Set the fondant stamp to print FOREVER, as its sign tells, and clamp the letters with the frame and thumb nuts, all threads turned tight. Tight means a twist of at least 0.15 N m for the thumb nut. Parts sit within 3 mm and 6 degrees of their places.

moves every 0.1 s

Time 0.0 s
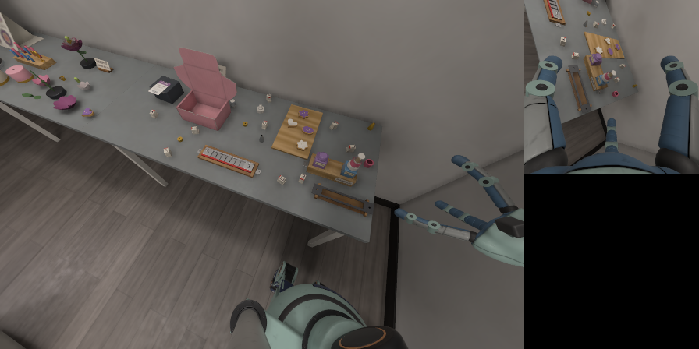C562 R592592287468546583587480545142t500418647i571541647m429541647e546506221 E530562

Rt500501500i499499500m501499500
Rt500503500i494497501m506497501
Rt500514504i478488506m522488506
Rt500515504i478488505m522488505
Rt500514503i478487503m522487503
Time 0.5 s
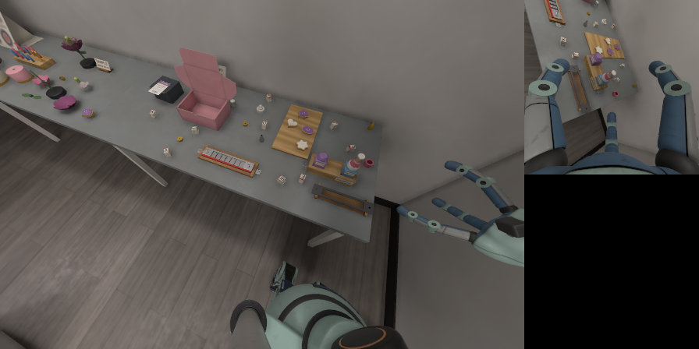C562 R592592287468546583587480545114t500430650i554532651m446532651e546506221 E530562

Rt500509501i478487501m522487501
Rt500508500i479487499m521487499
Rt500508499i479488497m521488497
Rt500509498i481489496m519489496
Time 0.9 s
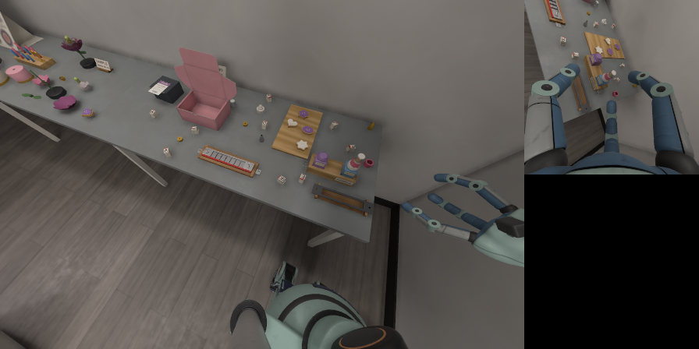C562 R592592287468546583587480545066t500442651i528516651m472516651e546506221 E530562

Rt500511497i483490496m517490496
Rt500512497i487493497m513493497
hold
hold
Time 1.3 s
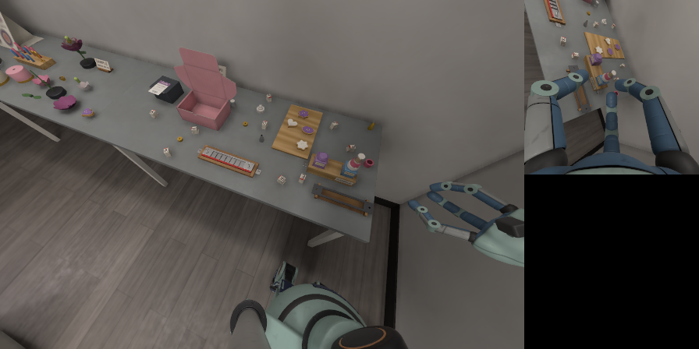C562 R592592287468546583587480545031t500456647i511507647m489507647e546506221 E530562

hold
E490499
E465495
E432490
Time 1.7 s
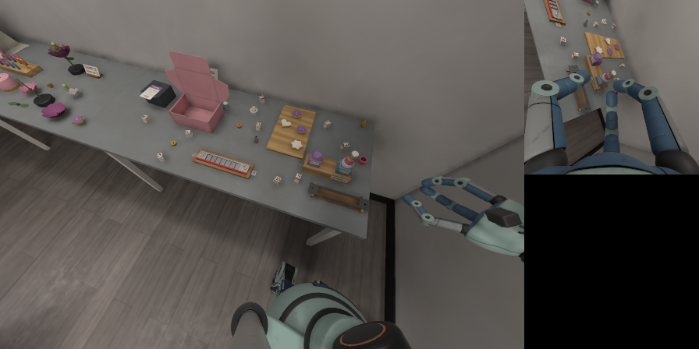C561 R587592294462546580583480552028t500457647i510506647m490506647e548507224 E525562

E403486
E392484
E400486
E427490
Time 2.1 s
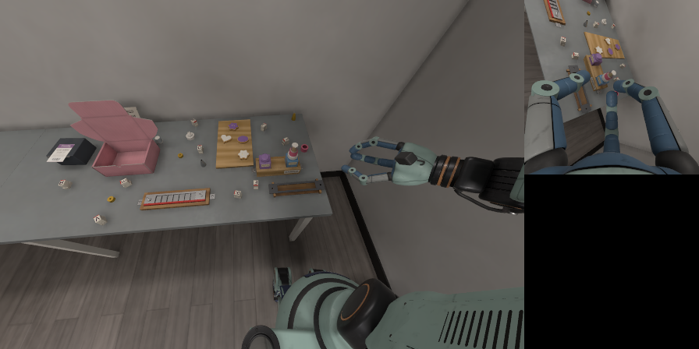C558 R554593325431546556553480582028t500457647i510506647m490506647e548507245 E500558

hold
hold
hold
hold
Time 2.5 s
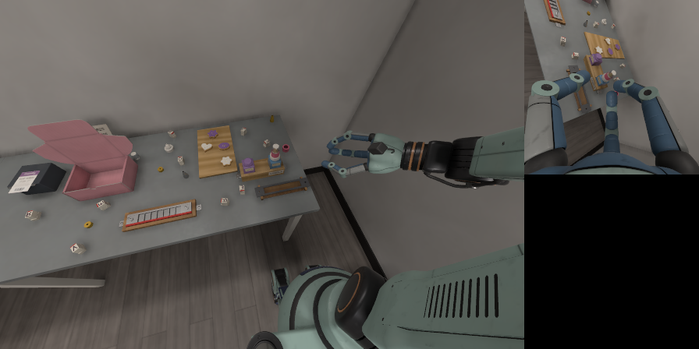C557 R546593330426546549545480587028t500457647i510506647m490506647e547508250 E494557

hold
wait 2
R493504515498500499500
R486509531496501497500
R482513543491503494500
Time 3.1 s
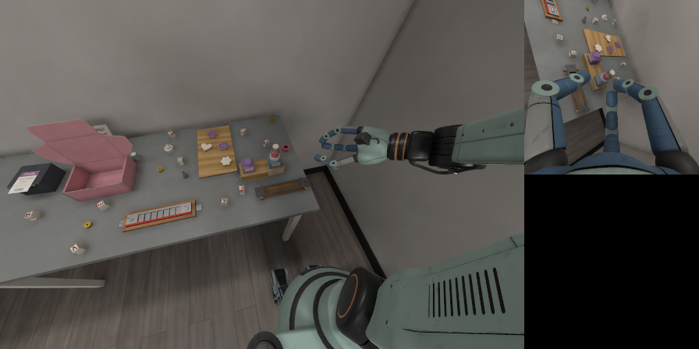C557 R542596339428551547546483587028t500457647i510506647m490506647e549508252 E494557

R479514549486505491500
R477514552483507489500
R476514553482508487500
R476514554483509487500
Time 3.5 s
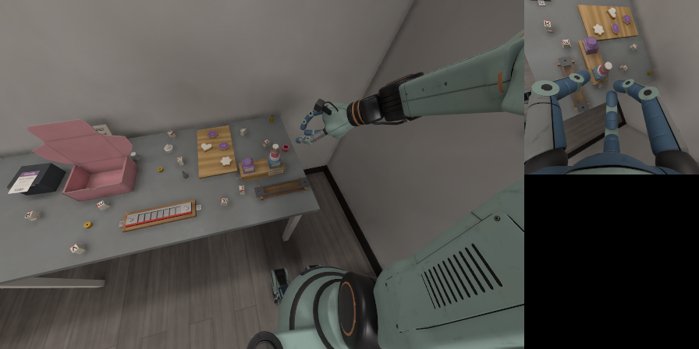C557 R531603361443573537552497585028t500457647i510506647m490506647e552510263 E494557

R476514554484510487500
R476515554484510486500
R476515554484510485500
R476518554485511485500
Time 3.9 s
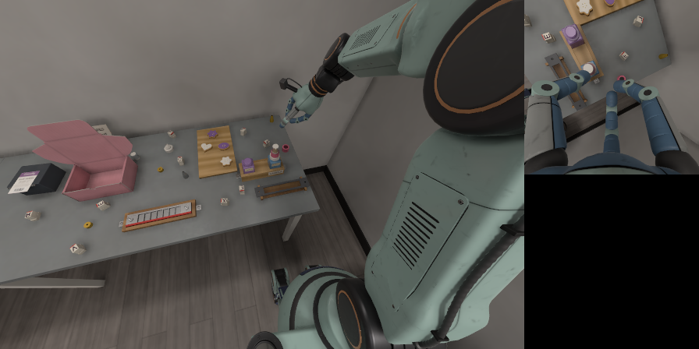C557 R521610383465591522564506577028t500457647i510506647m490506647e549518286 E494557

R477522551486511485500
R477529549487512484500
R479535544488512484500
R483543536490510486500
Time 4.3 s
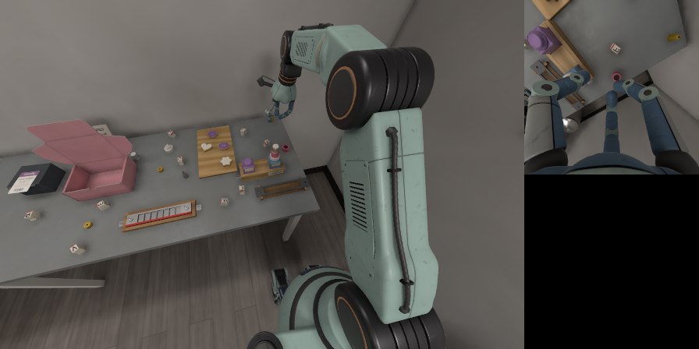C557 R512624403489599506577504564028t500457647i510506647m490506647e539541312 E494557

R488549526492509487500
R494545515495506492500
R497536506498502497500
R500519501500501499500
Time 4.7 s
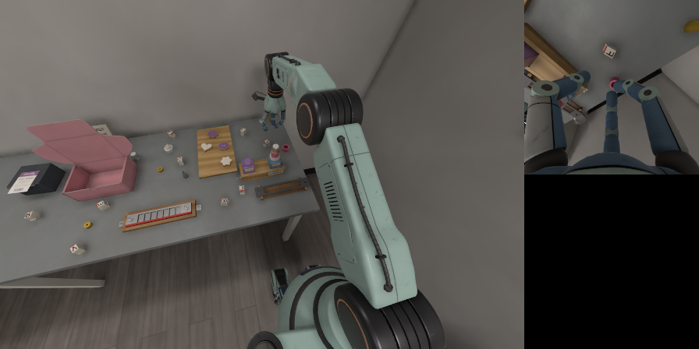C557 R510642408500600499581501558028t500457647i510506647m490506647e532563325 E494557

R500505500
hold
R500500500
hold
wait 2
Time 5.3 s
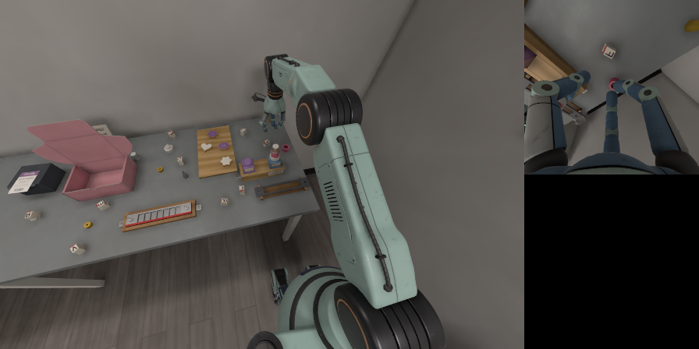C557 R510642408500600500581500558028t500457647i510506647m490506647e532563325 E494557

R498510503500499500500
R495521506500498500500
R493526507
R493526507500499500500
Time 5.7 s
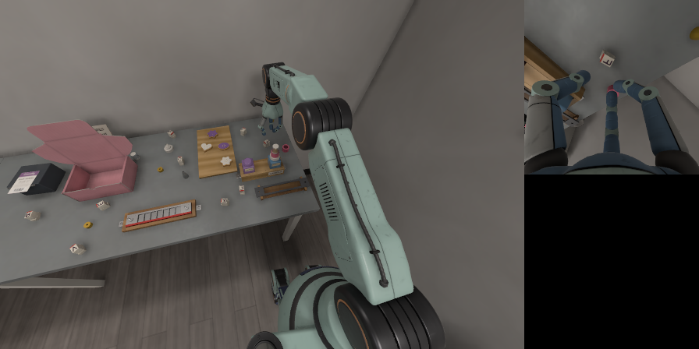C557 R508651410500600500580500559028t500457647i510506647m490506647e531570328 E494557

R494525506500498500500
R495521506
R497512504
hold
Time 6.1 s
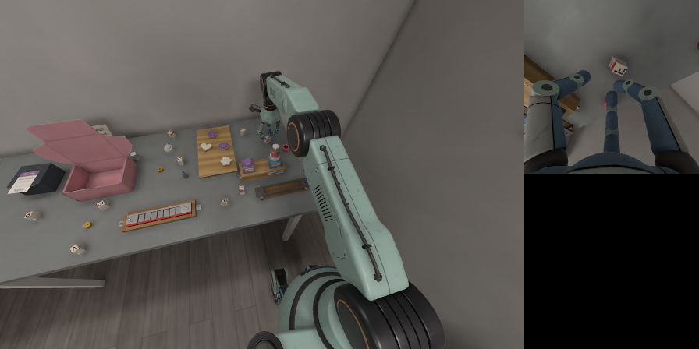C557 R506658412500600500579500561028t500457647i510506647m490506647e529579330 E494557

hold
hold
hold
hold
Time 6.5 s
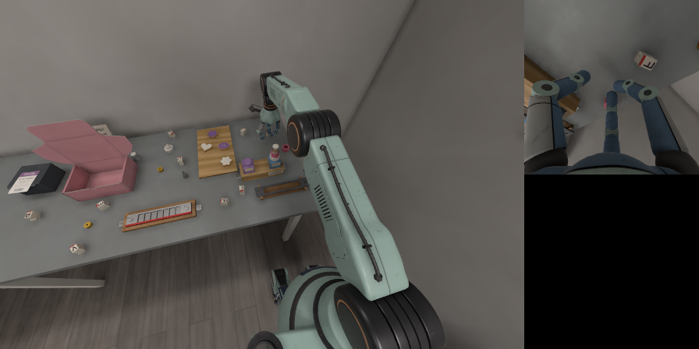C557 R506658412500600500579500561028t500457647i510506647m490506647e529579330 E494557

hold
R501490505503498502500
R503481512506497505500
R506486525510495509500
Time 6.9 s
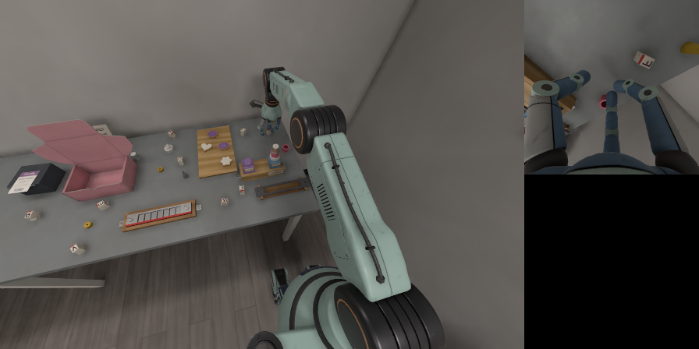C557 R507653417495600506577500563028t500457647i510506647m490506647e531575330 E494557

R508499535512493511500
R507512529510494508500
R504518516507496505500
R501513506
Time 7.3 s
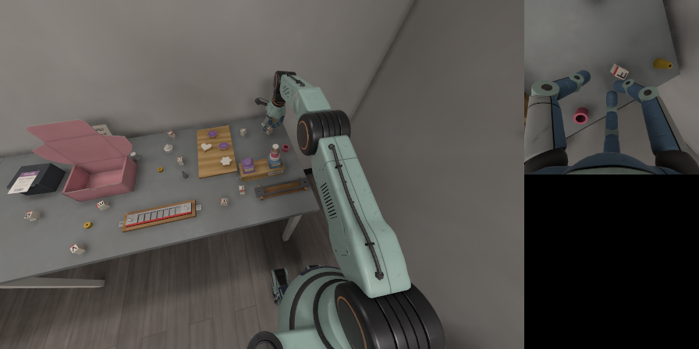C557 R509658427483597518572500569028t500457647i510506647m490506647e536580332 E494557

hold
hold
hold
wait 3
R502489510505499506500
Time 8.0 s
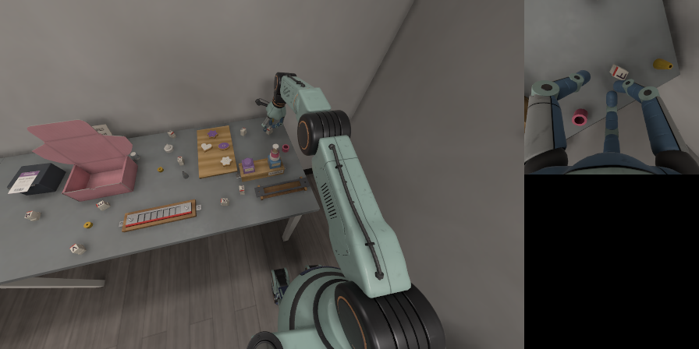C557 R509658427483597518572500569028t500457647i510506647m490506647e536580332 E494557

R505482519511497511500
R506496520512496512500
R505516517510497510500
R502516511506498506500
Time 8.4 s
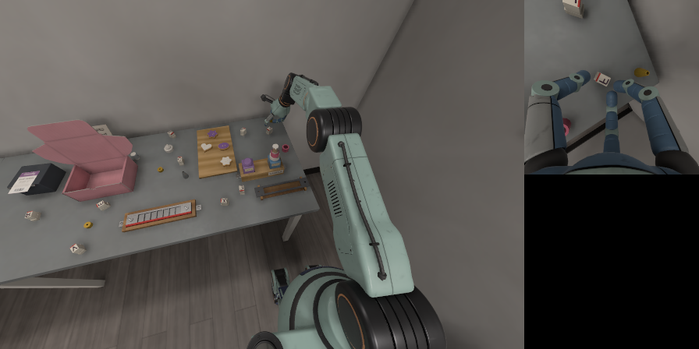C557 R510657435467589531569500572028t500457647i510506647m490506647e541579332 E494557

hold
hold
hold
hold
R500501500
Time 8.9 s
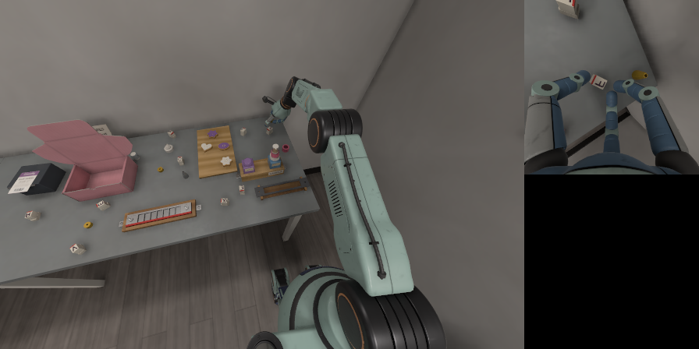C557 R510658436465588533569500573028t500457647i510506647m490506647e542579333 E494557

hold
hold
hold
R501511501500501500500
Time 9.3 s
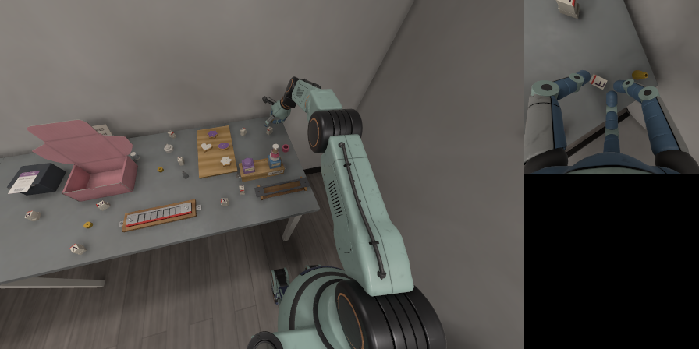C557 R510659437465588533569500573028t500457647i510506647m490506647e542579333 E494557

R502521501
R501523501
R500519501
R499517499
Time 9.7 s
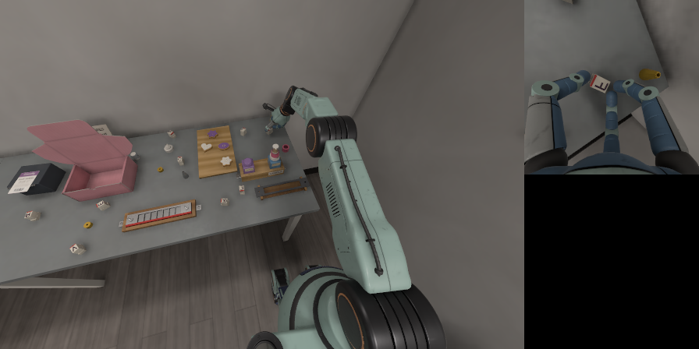C557 R511668437465588533569500572028t500457647i510506647m490506647e542585334 E494557

R499513499
R499507499
hold
hold
R500500500
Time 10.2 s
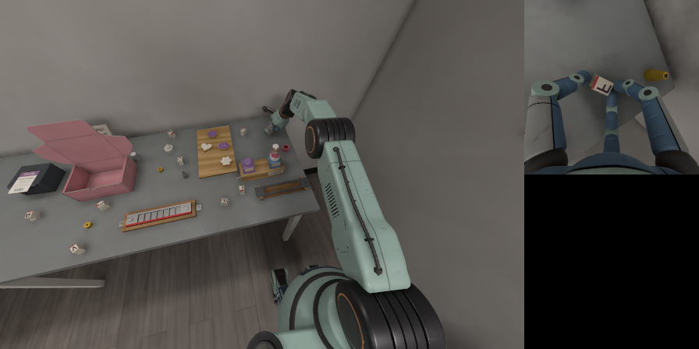C557 R510671436465588533569500572028t500457647i510506647m490506647e542587334 E494557

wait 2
Rt500505501i496498499m504498499
hold
Rt500506501i496497499m504497499
Rt500507500
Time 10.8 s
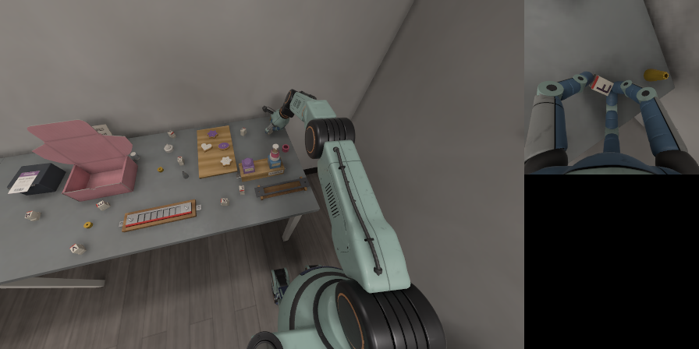C557 R510671436465588533569500572020t500462648i507504646m493504646e542587334 E494557

Rt500507499
Rt500508499
Rt500509498i497498498m502499498
Rt500510498m503498498
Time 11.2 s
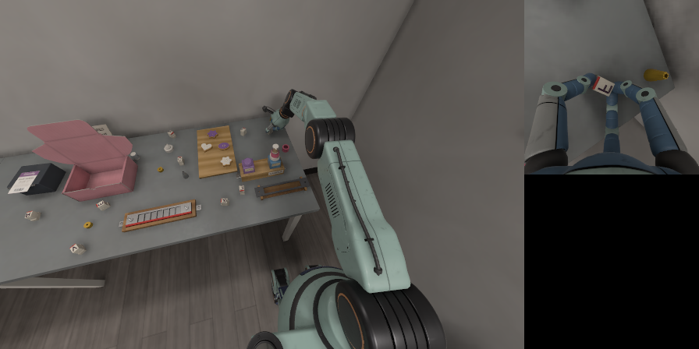C557 R510671436465588533569500572018t500467648i507505647m493505646e542587334 E494557

Rt500510497i497496497m504496497
Rt500510497i496494497m504494497
Rm503493497
Rt500510497i497495498
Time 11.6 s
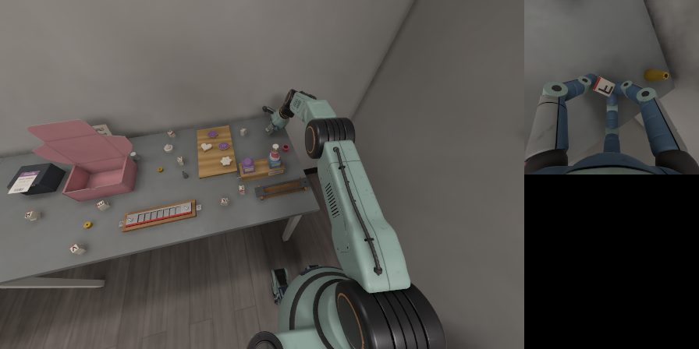C557 R510671436465588533569500572017t500468648i506505646m493505646e542587334 E494557

R500497500
R500481500
R501463499
R504450493502497498500
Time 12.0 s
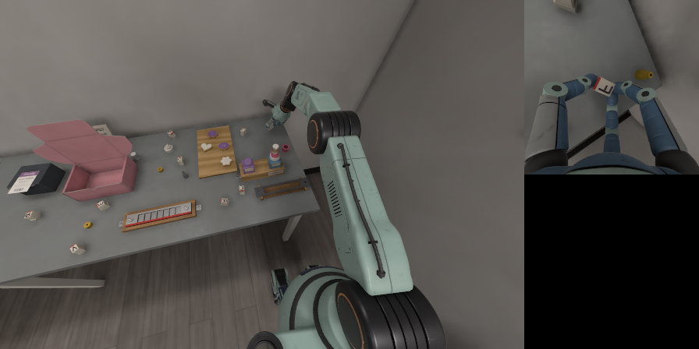C557 R511660436466588534569499573017t500468648i507506646m493505646e542581333 E494557

R508446485503494496500
R515449474505491495500
R522458463506488493500
R527471454506487492500
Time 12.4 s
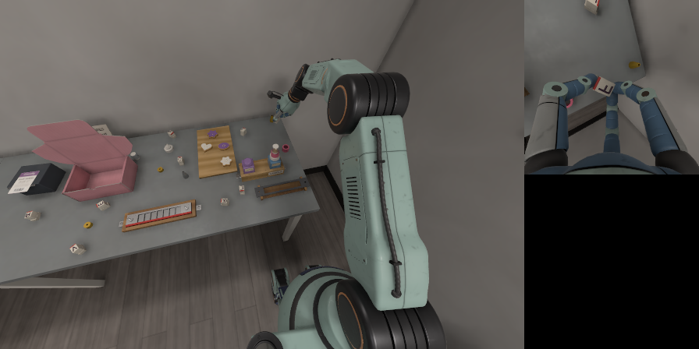C557 R519639423468587537557486581017t500468648i507506646m493505646e545553322 E494557

R530483449505487492500
R532492446505487492500
R532498446505487492500
R533500445505487492500
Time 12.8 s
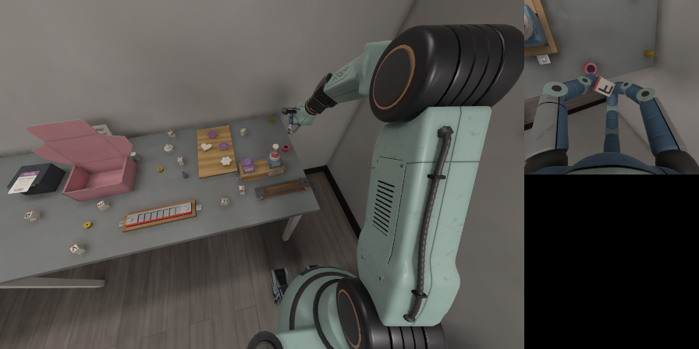C557 R533636400471587539538472588017t500468648i507506646m493505646e550533306 E494557

R533501446505487492500
R533501446505487491500
R532501446505487491500
R532501447505487491500
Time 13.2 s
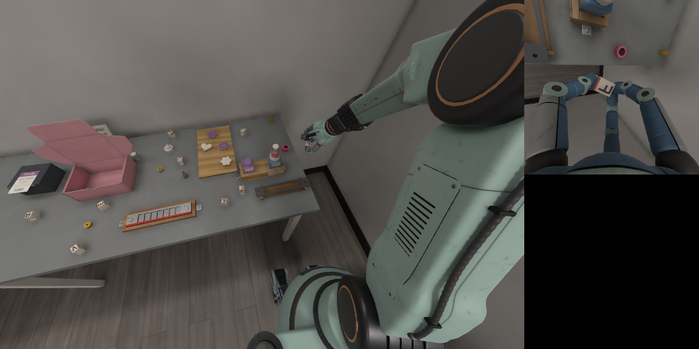C557 R548636376475587542516460591017t500468648i507505646m493505646e554521290 E494557

R533502446505487491500
R532504446504488492500
R531506449503491494500
R526510458501494496500
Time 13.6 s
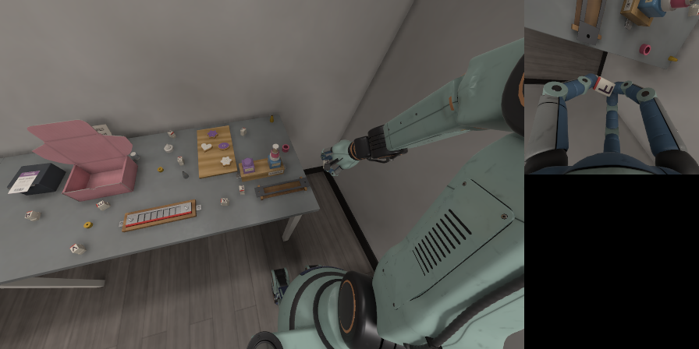C557 R562637353477587545497454589017t500468648i507505646m493505646e557514277 E494557

R519513469500497498500
R510510485500499499500
R503504496
R500501500
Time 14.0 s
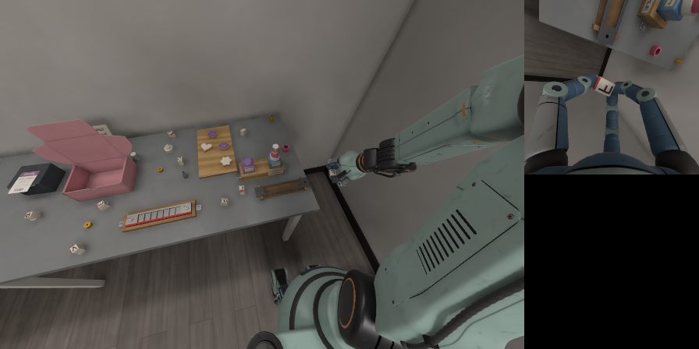C557 R566641347478587545495453588017t500468648i507506646m493505646e559514275 E494557

hold
hold
B500501500
B500503500
B500506501
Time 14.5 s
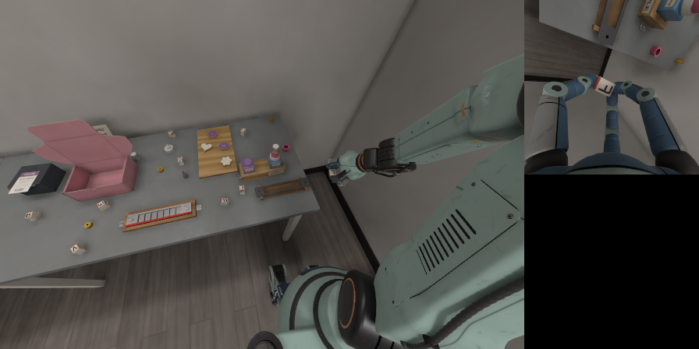C557 R565641347478587544495454588017t500468648i507506646m493505646e558514276 E494557

B500509501
B499511501
B499513502
B500516502
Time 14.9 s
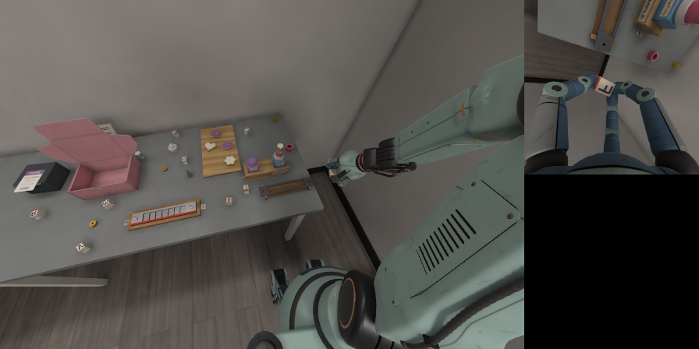C557 R566641347478587544495454588017t500468648i507506646m493505646e559514276 E494557

B500518502
B499520502
B499522503
B499524503
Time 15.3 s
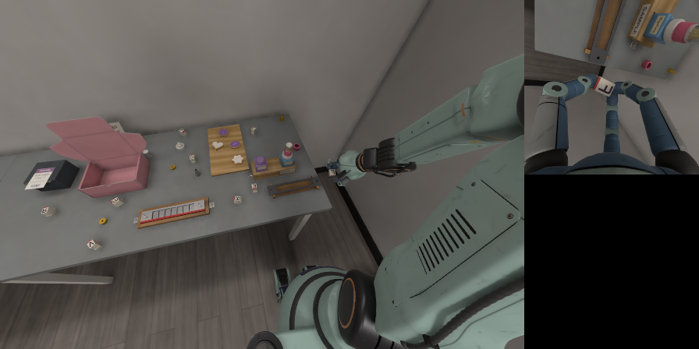C557 R566641347478587544495454588017t500468648i507506646m493505646e559514276 E494557

B499526503
B499528503
B499529504
B499531504
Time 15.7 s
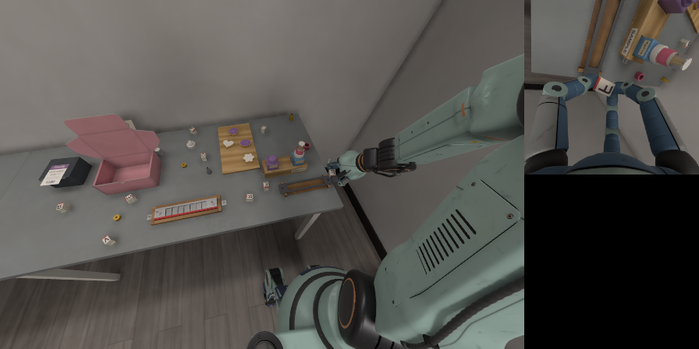C557 R566641347478587544495454588017t500468648i507506646m493505646e559514276 E494557

B499533504
B499534504
B498535504
B498536504
